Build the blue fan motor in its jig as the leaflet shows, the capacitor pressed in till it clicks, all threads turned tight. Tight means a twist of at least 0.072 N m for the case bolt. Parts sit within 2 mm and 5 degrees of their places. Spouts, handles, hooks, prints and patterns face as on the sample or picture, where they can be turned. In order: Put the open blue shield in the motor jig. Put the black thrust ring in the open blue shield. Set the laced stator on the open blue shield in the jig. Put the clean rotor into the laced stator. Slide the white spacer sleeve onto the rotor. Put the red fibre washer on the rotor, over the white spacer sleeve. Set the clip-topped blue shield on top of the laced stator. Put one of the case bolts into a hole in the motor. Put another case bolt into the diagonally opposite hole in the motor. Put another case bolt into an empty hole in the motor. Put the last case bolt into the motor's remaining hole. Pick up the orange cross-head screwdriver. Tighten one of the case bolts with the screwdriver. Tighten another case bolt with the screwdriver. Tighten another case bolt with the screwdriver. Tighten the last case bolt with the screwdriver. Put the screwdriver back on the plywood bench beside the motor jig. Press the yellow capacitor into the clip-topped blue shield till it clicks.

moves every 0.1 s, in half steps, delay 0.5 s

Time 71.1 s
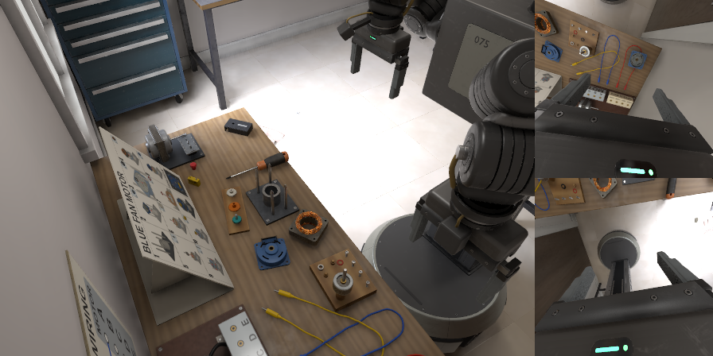C547 R554633443500600500444500583110e547542506 L561633329500600500556500417110e623562343

hold
B500500498
B500500492
B500500483
B500500473
L498500504 B500500465
R498500504 B500500458
R499500503 B500500450
L498498501 B500500443
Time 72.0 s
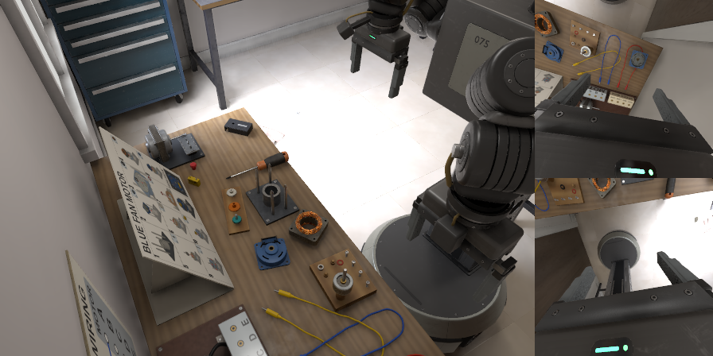C547 R554632445500600500446500584110e548542508 L558633330500600500554500416110e621562343

R501500502 B500500438
B500500433
L499500503 B500500427
B500500423
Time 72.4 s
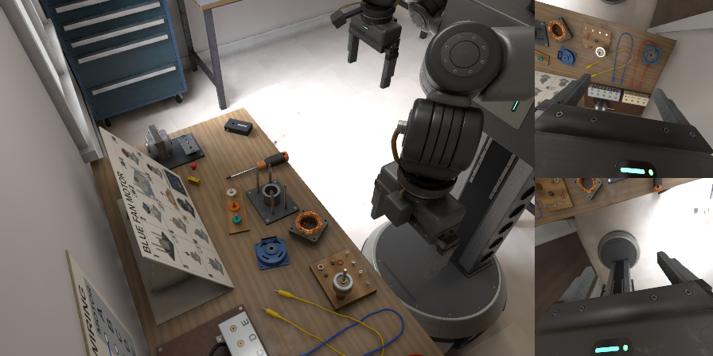C547 R552633457500600500457500590110e555542520 L543633343500600500544500410110e606562348

B500500420
B500500419
B500500416
B500500416
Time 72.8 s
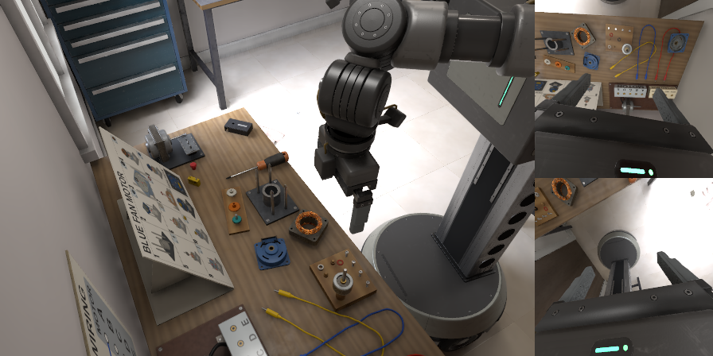C547 R553633476500600500476500597110e568542538 L521633366500600500525500403110e584562359

B500500418
B500500419
B500500421
B500500424
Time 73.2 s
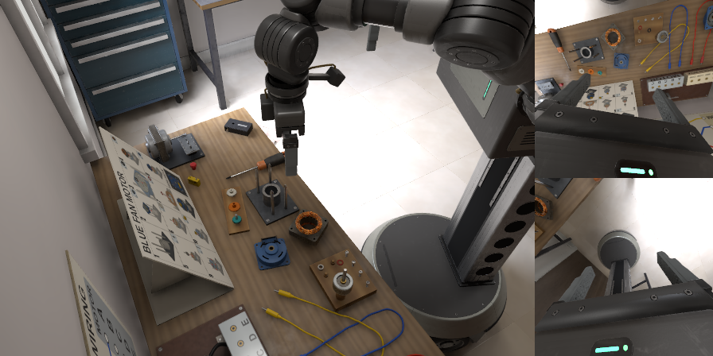C547 R559633499500600500500500600110e589542555 L501633401500600500500500400110e561562378

B500500428
B500500433
B500500439
L501500497 B500500446
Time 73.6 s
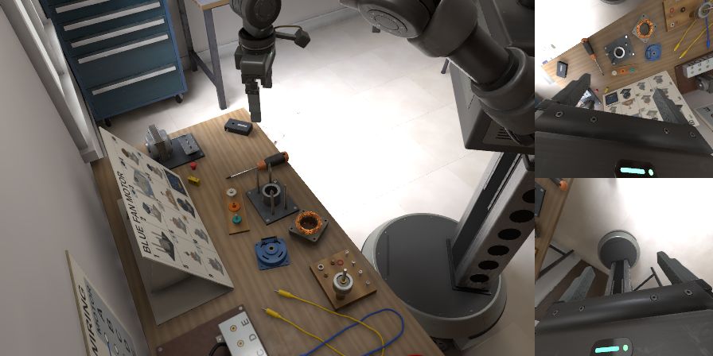C547 R571633520500600500524500597110e613542567 L491633438500600500476500403110e543562402

B500500453
B500500461
B500500468
L501500497 B500500476
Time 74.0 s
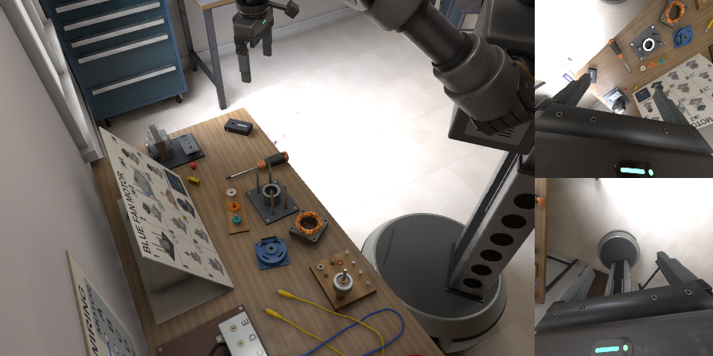C547 R584633534500600500543500590110e635542572 L489633471500600500457500410110e533562424

B500500485
R498500497 L500500496 B500500494
B505500499
L498500497 B515500500
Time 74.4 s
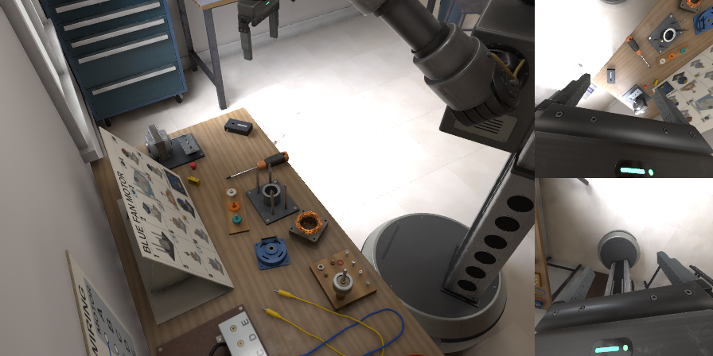C547 R594633542500600500554500584110e649542573 L492633490500600500446500416110e529562439

R497500502 B527500500
B538500500
B548500500
B556500499
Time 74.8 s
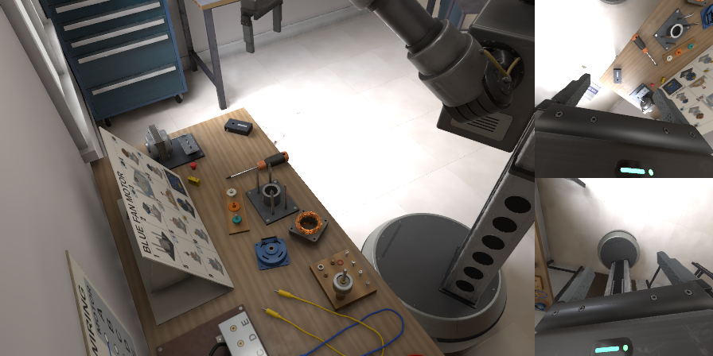C547 R596633543500600500556500583110e651542573 L492633494500600500444500417110e528562442

B562500499
B565500499
B566500499
B565500499
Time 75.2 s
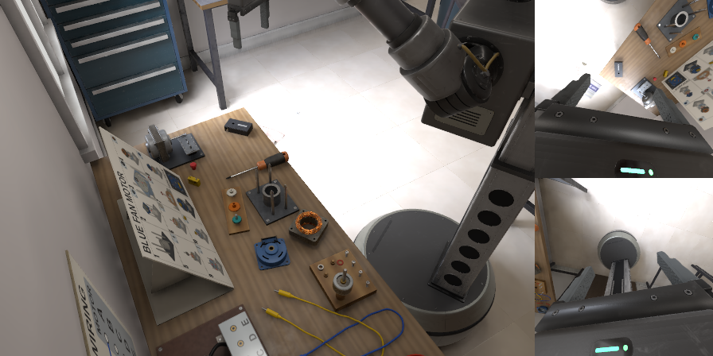C547 R583632552500600500556500583110e639542581 L480633503500600500444500417110e515562450

B562500499
B558500500
B551500500
B542500500
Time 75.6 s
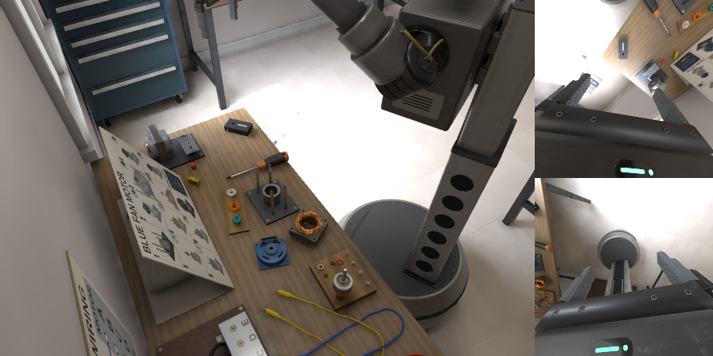C547 R560633568500600500557500582110e616542597 L456633519500600500444500417110e492562466

B531500499
B520500499
B508500500
B501500505
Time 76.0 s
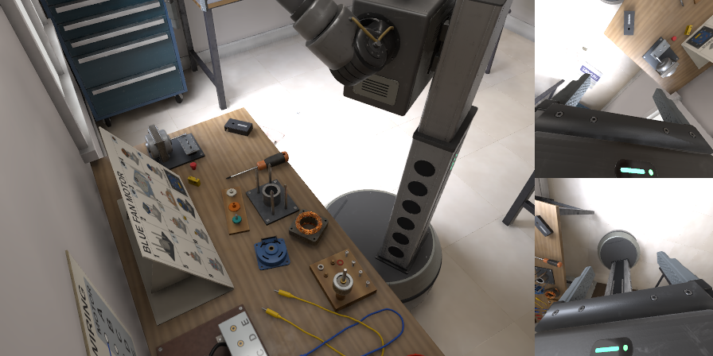C547 R539633582500600500557500582110e596542611 L435633533500600500444500417110e472562481

B499500512
B499500522
L496502498 B500500530
B500500539
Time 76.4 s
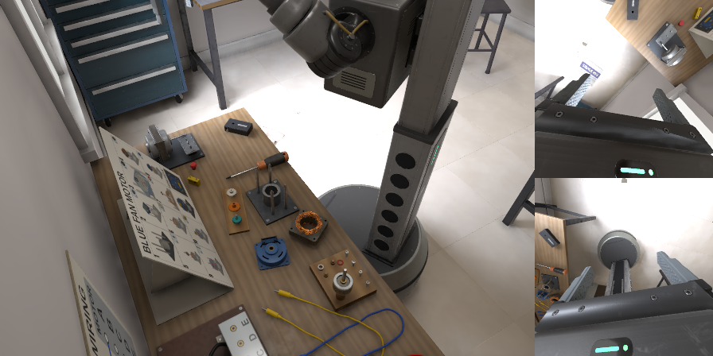C547 R531633588500600499557500582110e588542616 L427633539500600500443500418110e464562486

R496500498 B500500546
L501498497 B500500553
L502498496 B500500560
B500500565
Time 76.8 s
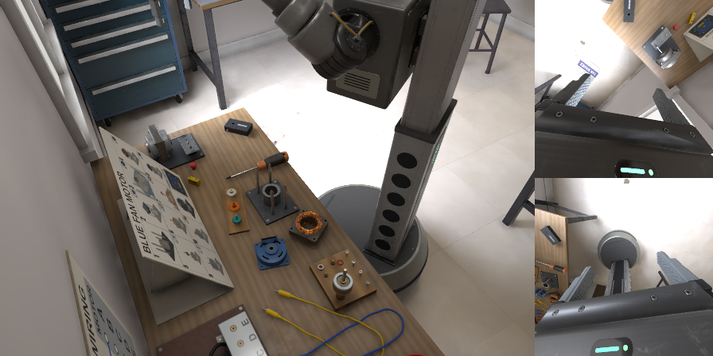C547 R528633584500600500552500585110e582542616 L427633529500600500448500414110e465562479

B500500570
L499500498 B500500574
B500500579
B500500581
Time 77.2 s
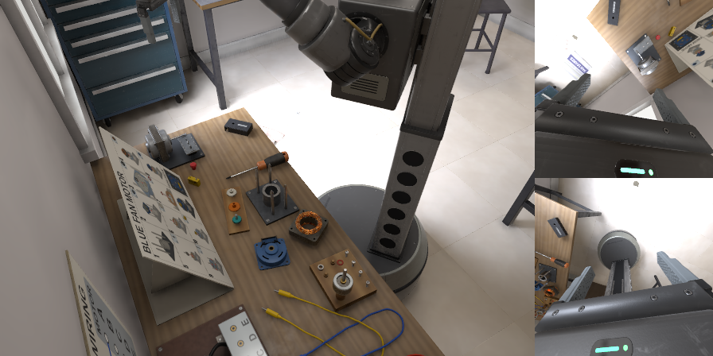C547 R516633574500600500538500592110e565542614 L425633504500600500462500407110e471562461

B500500582
B500500583
B500500582
B500500582
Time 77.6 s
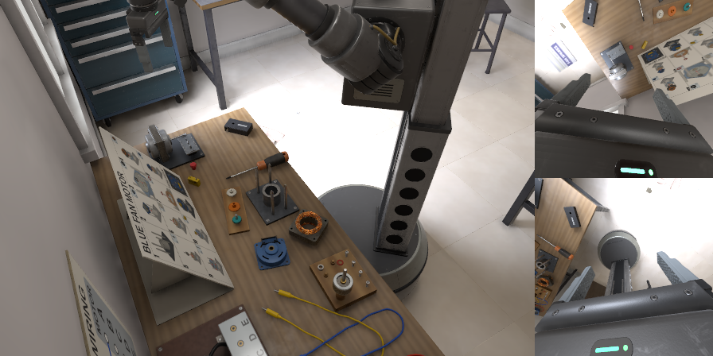C547 R502633557500600500517500599110e541542607 L429633469500600500483500401110e484562437

B500500579
B500500578
B500500573
B500500567
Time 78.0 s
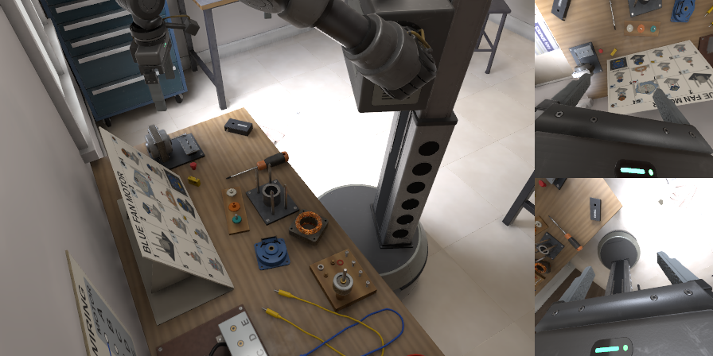C547 R492633535500600500492500600110e517542594 L443633432500600500508500400110e504562414

B500500561
B500500555
B500500549
B500500541
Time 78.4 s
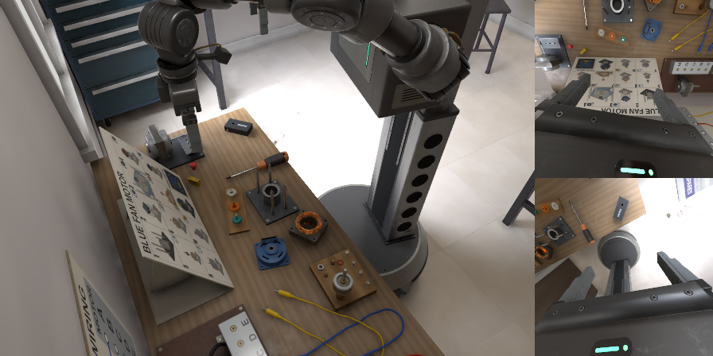C547 R488633513500600500469500595110e499542576 L464633401500600500531500405110e527562398

L499500503 B500500533
B500500525
R499500503 B500500516
R500500504 L497498502 B500500508
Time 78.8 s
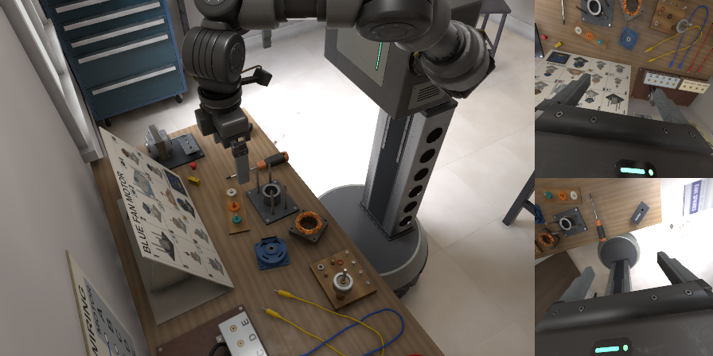C547 R488633497500600500454500589110e488542560 L483633382500600500547500412110e546562390

hold
hold
hold
hold
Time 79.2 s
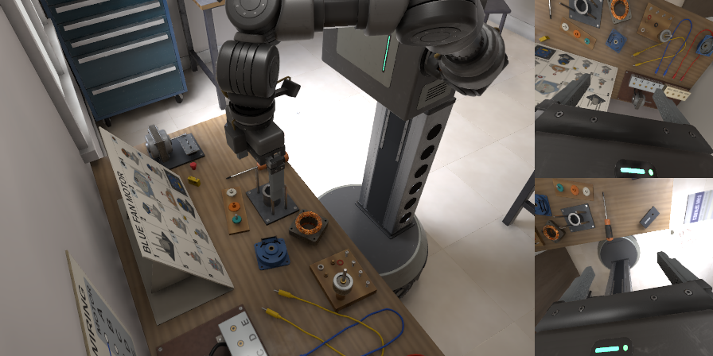C547 R489633489500600500447500585110e484542553 L493633375500600500554500416110e556562387

L512512490500508500484
L527526479500516500500e529502475
L543544463500524500500e544508458
L556554451500532500500e554514447
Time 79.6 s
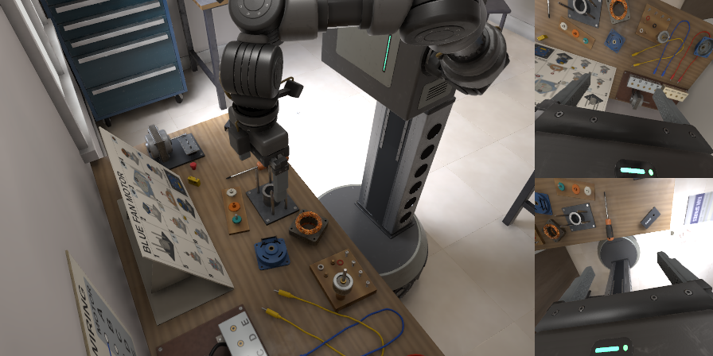C547 R489633489500600500446500584110e484542552 L493633375500600500554500416110e556562387

L564562444500536500500e558522442
L565564445500536500500
L563564446500536500500
L563564446500538500500e555548442
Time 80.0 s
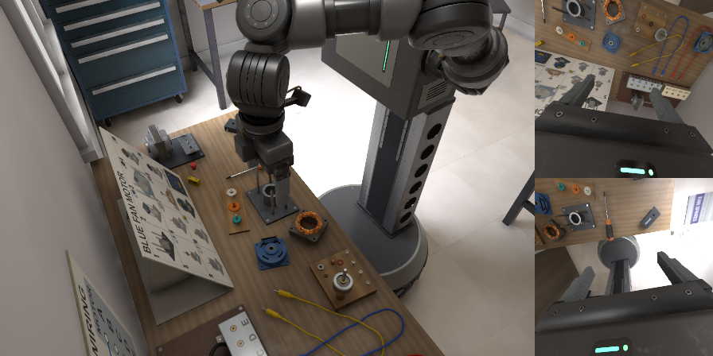C547 R489633489500600500446500584110e484542553 L498638371500600500545500411094e560562382

L565564445500538500500e555550444
L566566444500538500500e555552449
L564564444500538500500e552550455
L565564445500536500500e551550461
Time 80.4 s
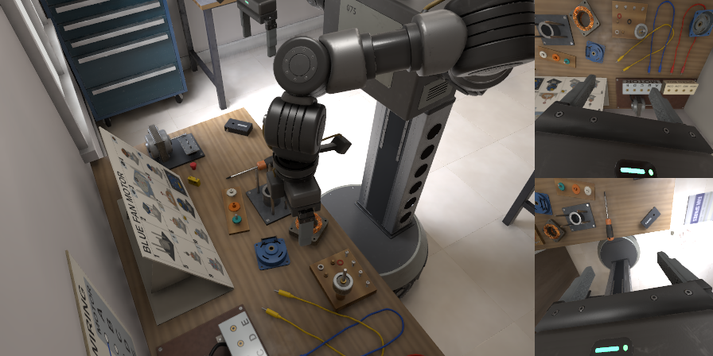C547 R489633489500600500446500584110e484542553 L511651359500600500520500402094e572568371

L565564445500538500500e552554463
L565564445500538500500e553554467
L565564445500536500500e549558469
L565564445497536499500e548556475
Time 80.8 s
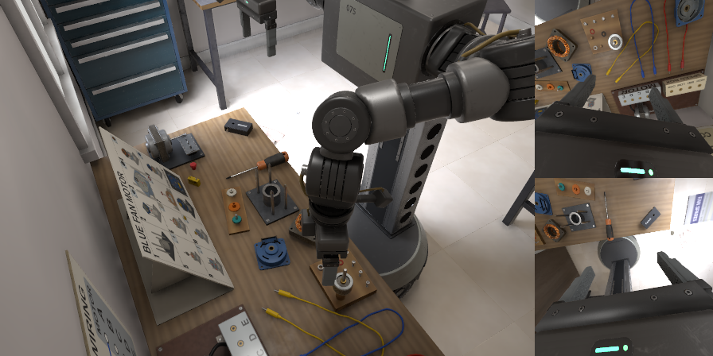C547 R489633489500600500446500584110e484542553 L524664347500600500493500400094e583579360

L565564445497538499500e547558477
L563564446500538500500e543554482
L565564445500538500500e543554485
L564564444498538501500e539558487
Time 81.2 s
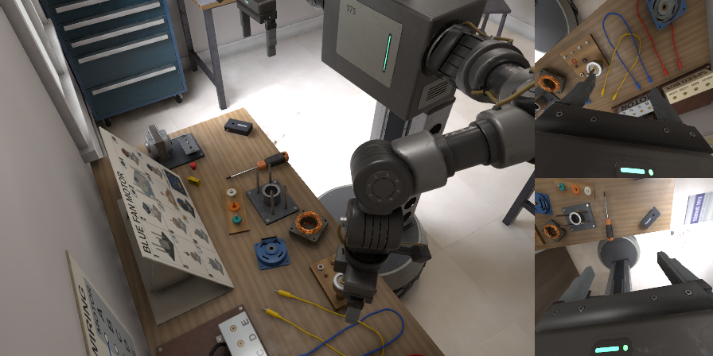C547 R489633489500600500446500584110e484542553 L538678336500600501467501406094e594590353

L562564445498538501500e534554490
L561566447500538500500e531554493
L556566453500536500500e520550494
L547564461498534501500e512544497
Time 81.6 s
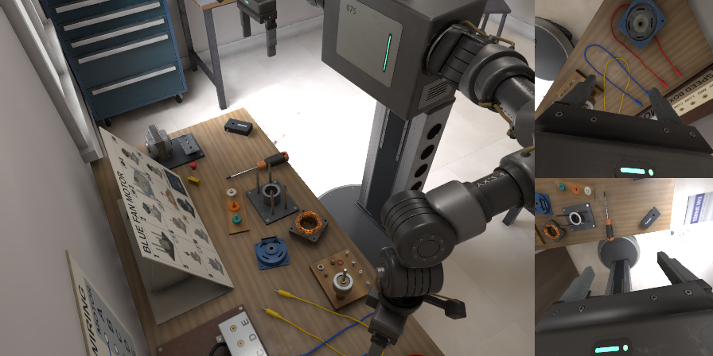C547 R489633489500600500446500584110e484542553 L551691324500600500443500418094e603601349

L529550475497526499500e508534497
L515534486497516499500e503526498
L504516495500508500500
L500506500
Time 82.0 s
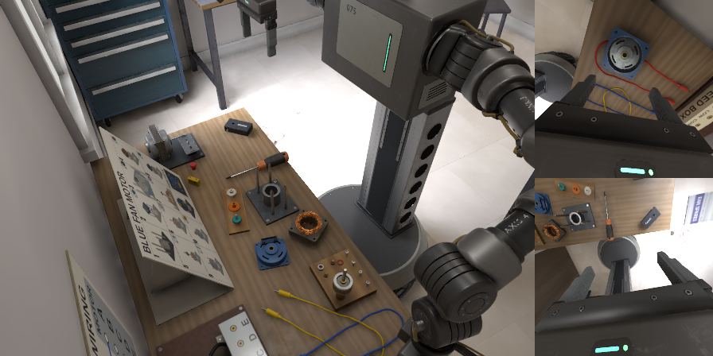C547 R489632489500600500446500584110e484542552 L564705314500600501423500436094e609613347

hold
hold
hold
hold
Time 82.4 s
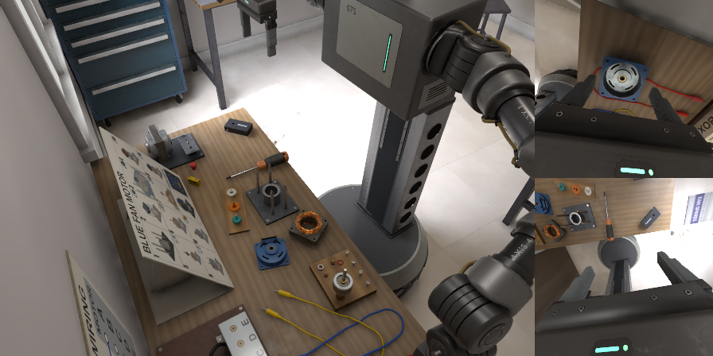C547 R489632489500600500446500584110e484542552 L568713310500600500415500447094e609618347

L502518503
L503534505
L505538504
L501528502498500501500
L501516502
hold
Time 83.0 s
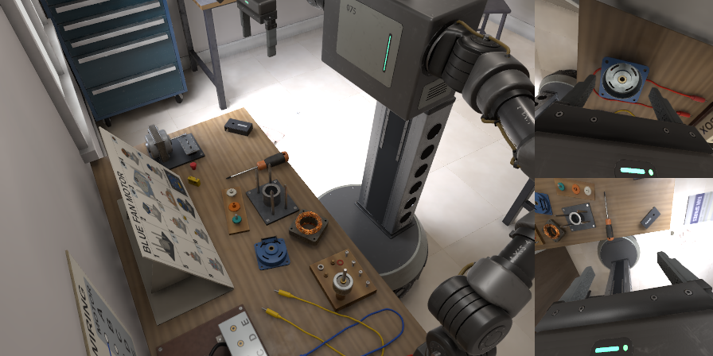C547 R489633489500600500446500584110e484542552 L568713310500600500415500447094e609619347

hold
L500498500500500500483
hold
hold
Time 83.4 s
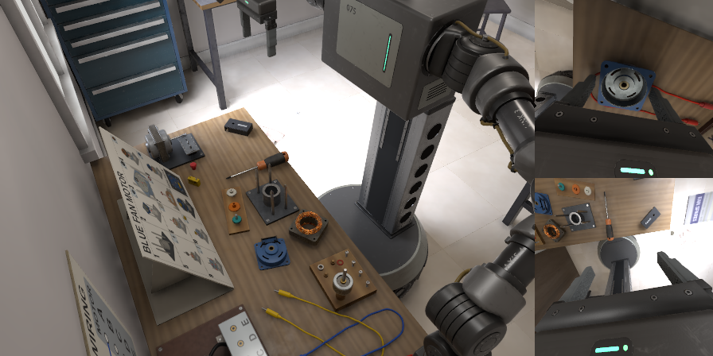C547 R489633489500600500446500584110e484542552 L568720310500600500415500447094e609622347

L500500500
hold
L500500500500500500497
hold
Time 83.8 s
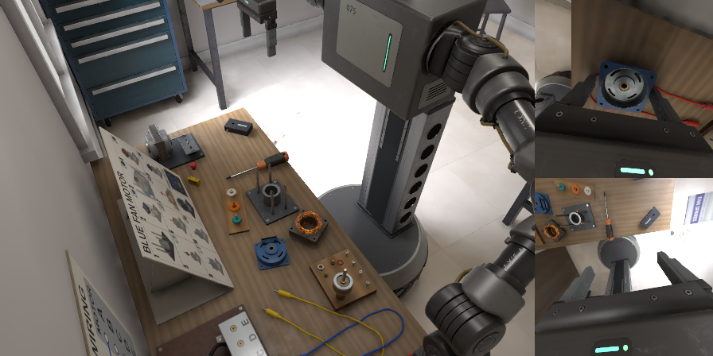C547 R489633489500600500446500584110e484542552 L568721311499600500415499447084e609622347

hold
L500478500
L500450500
L500418500
L499396503
L495384510
L488386519501502497500
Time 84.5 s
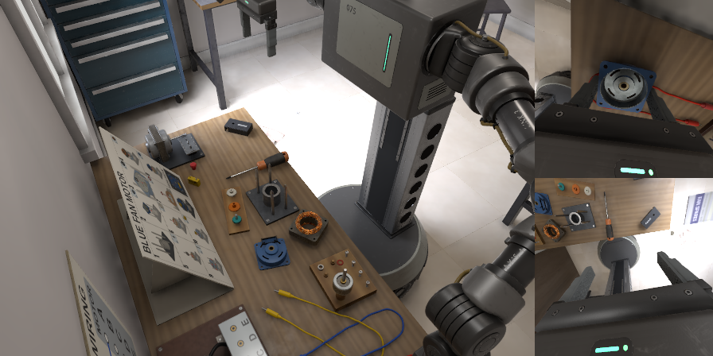C547 R489633489500600500446500584110e484542552 L568720310500600500415499447079e609621347

L474402542e503446508
L459420566500502500500e498444508
L447450585500502500500e494450509
L445474596e480466506
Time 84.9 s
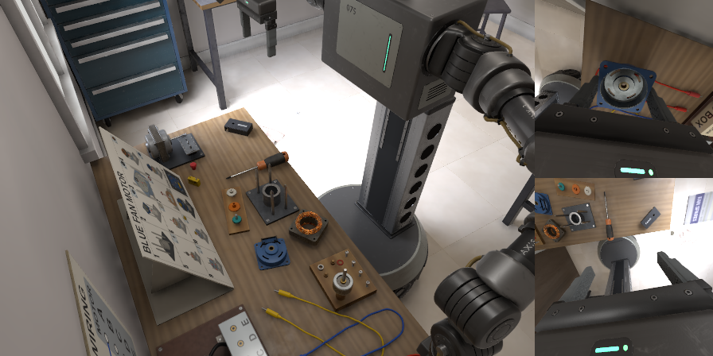C547 R489633489500600500446500584110e484542552 L568703311499600499415499447079e614613347

L439492602502502499500e471480502
L439498602e462488500
L437502603e453486501
L437502603503502501500e443486503
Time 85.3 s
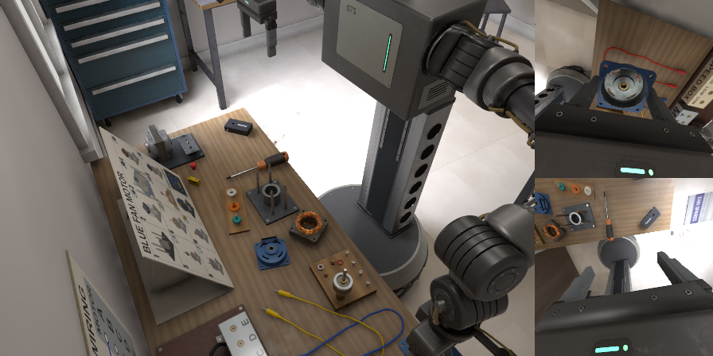C547 R489633489500600500446500584110e484542552 L562684320499600499414499448079e614603349

L437500606e435484505
L437500606e425474512
L437500603500502500500e417466519
L437500603e412472522
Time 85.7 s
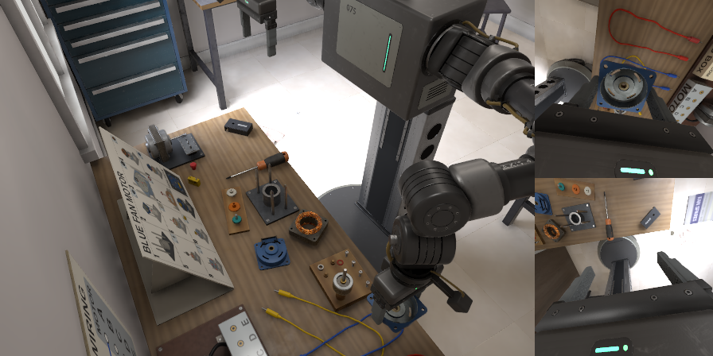C547 R489632489500600500446500584110e484542552 L550682341500600499414499449079e607599349

L437500603e409480524
L437500603503502501500e408484530
L437500603
L439502602
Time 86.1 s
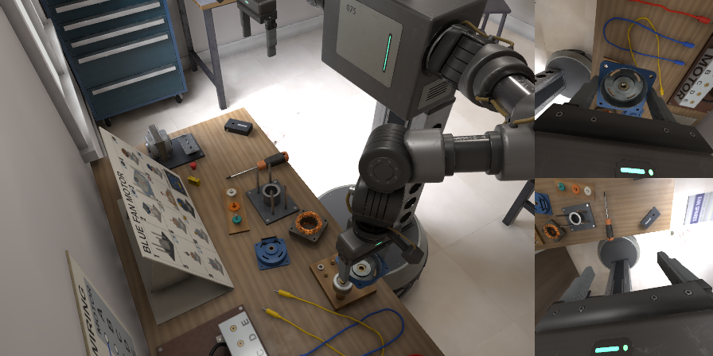C547 R489633489500600500446500584110e484542552 L538682362500600499413500450079e592594352

L439500602
L439498602500502500500
L439500602e404492565
L441500601e412492567
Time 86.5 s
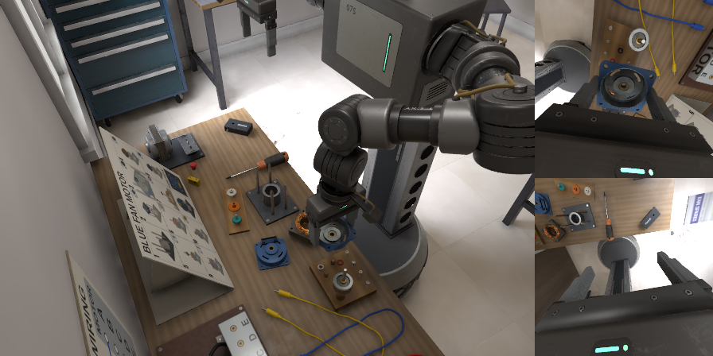C547 R489633489500600500446500584110e484542552 L525682383500600499413500451079e573590358

L439502602501502502500e415498572
L441506598e421506573
L444520592e425518573
L451536580500502500500e433528566
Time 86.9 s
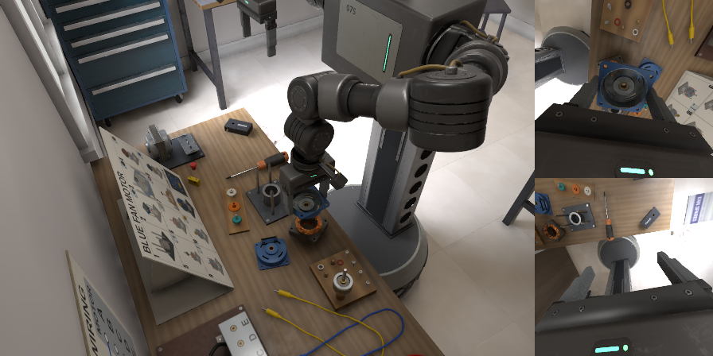C547 R489633489500600500446500584110e484542552 L512682404500600499412500452079e552589370

L467544553e452534544
L484540524e474530519
L499524506e492518503
L502508499e499506498
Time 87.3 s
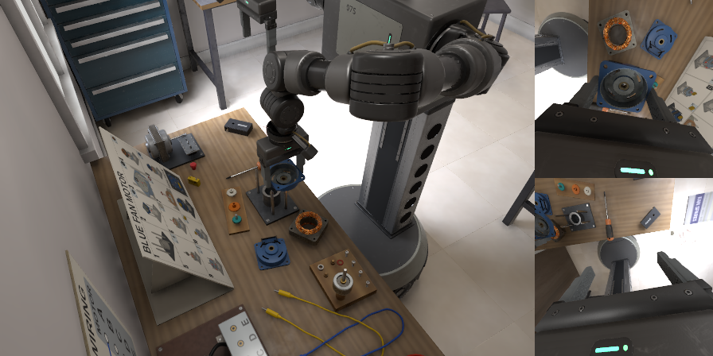C547 R489633489500600500446500584110e484542552 L500683424500600499412500453079e536590385

Le502500496
hold
hold
L498518501501500502500
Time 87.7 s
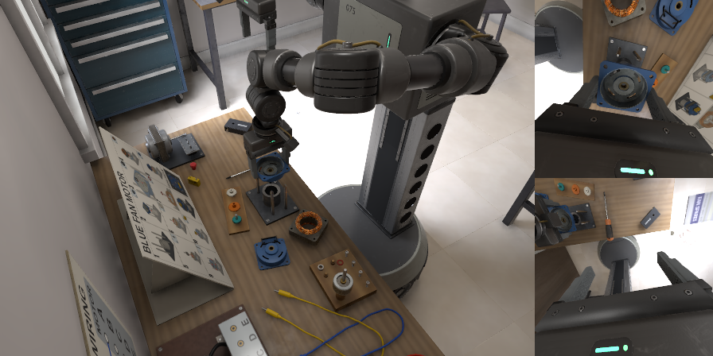C547 R489633489500600500446500584110e484542552 L494692434500600499412500453079e528596391

L498538501
L501552502501498502500
L501556502
L500552500
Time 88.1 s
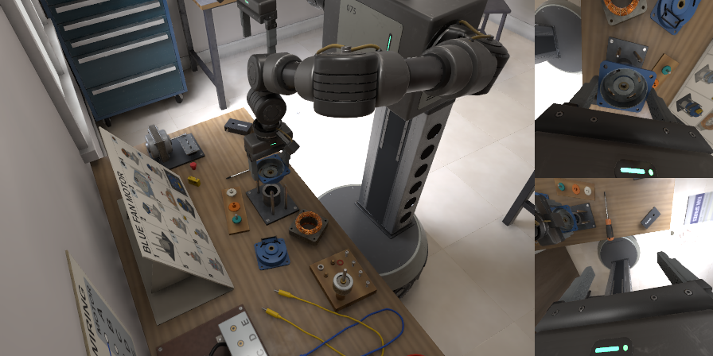C547 R489633489500600500446500584110e484542552 L494692434500600499411500453079e529596391

L500544500
L500532500
L500520500
L500508500e498500504
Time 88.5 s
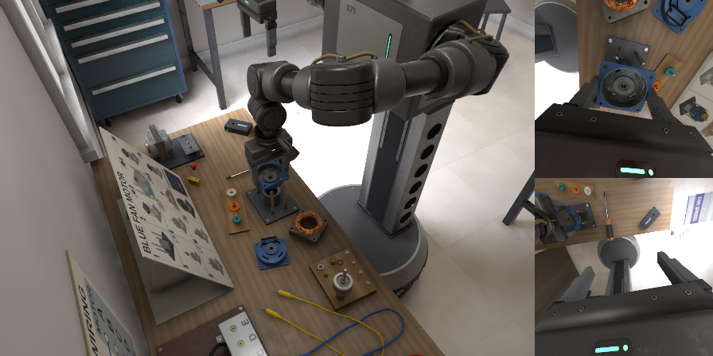C547 R489633489500600500446500584110e484542553 L494700434499600500412499453079e527604391

hold
hold
L500502500
hold
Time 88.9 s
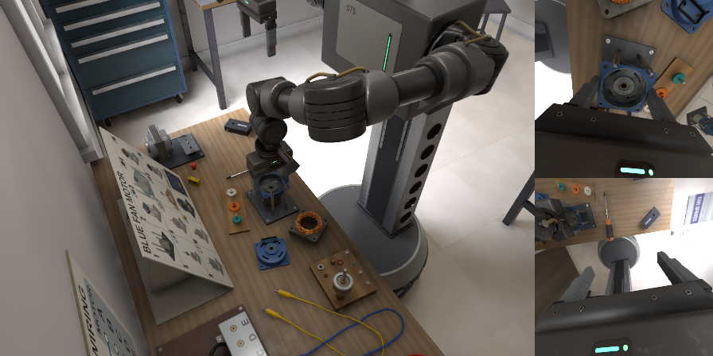C547 R489633489500600500446500584110e484542553 L494709434499600500412499453079e525609391

L500502500500500500513
hold
hold
hold
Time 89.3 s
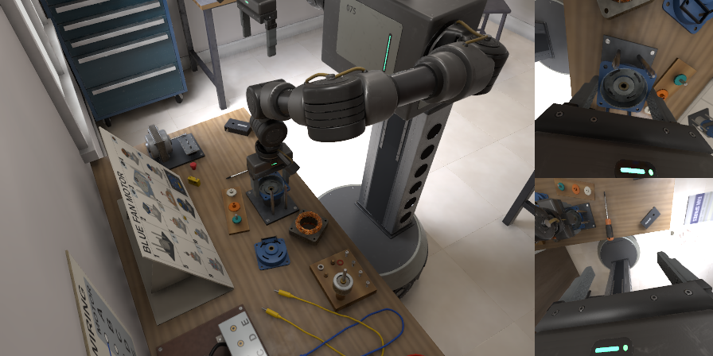C547 R489633489500600500446500584110e484542552 L494709434499600500412499453079e525609391

hold
hold
hold
hold
L500478500
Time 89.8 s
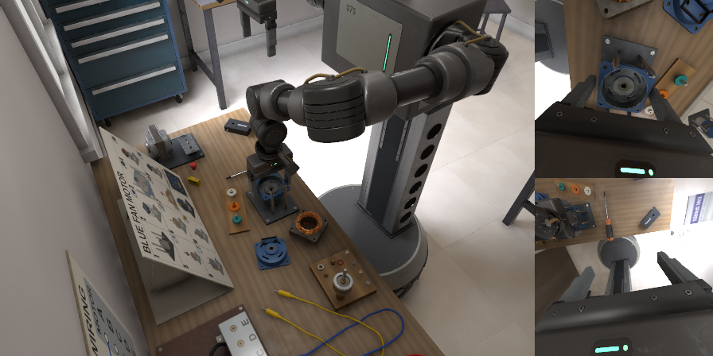C547 R489633489500600500446500584110e484542552 L494709434499600500412499453092e525609391

L501452497500500500460
L509428485500502500460
L523418469500502500460
L540432444500502500460e557442448
L554456421499502498460e568456436
L563482409501502497470
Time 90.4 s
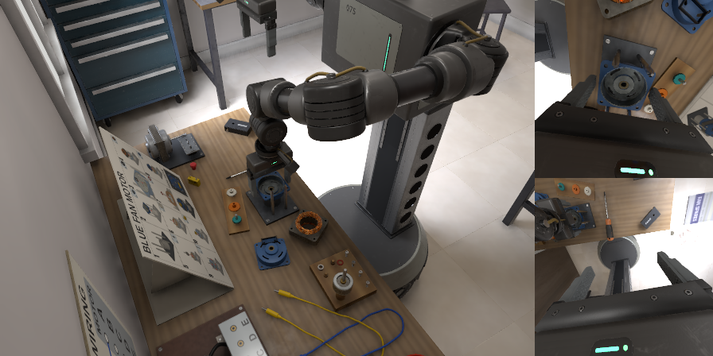C547 R489633489500600500446500584110e484542553 L494705434499600500412499453092e526606391

L564494406
L564500406
L565500405
L565500407499502498500e592498440
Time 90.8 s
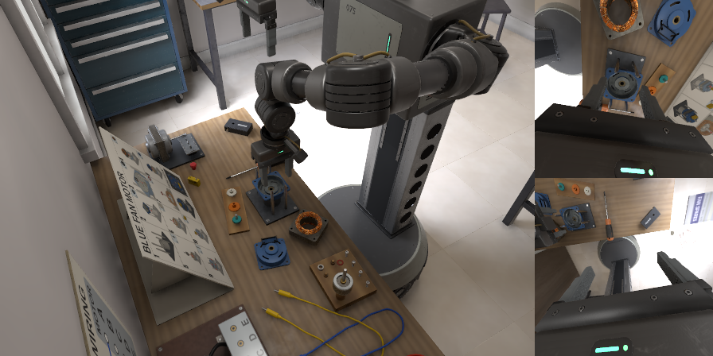C547 R489633489500600500446500584110e484542553 L501691424499600500411499454043e537595381

L564500406e595496448
L562500407500502500500e596502454
L565504407500502500500e599508459
L563514409
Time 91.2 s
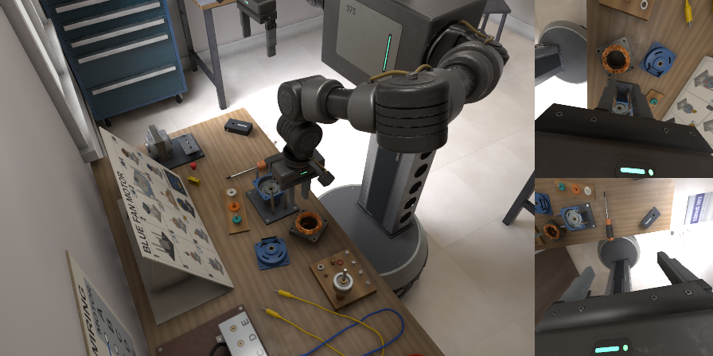C547 R489633489500600500446500584110e484542553 L514691404499600500411500455027e555595366

L558530416499502498500
L540556440
L522580467
L505574490
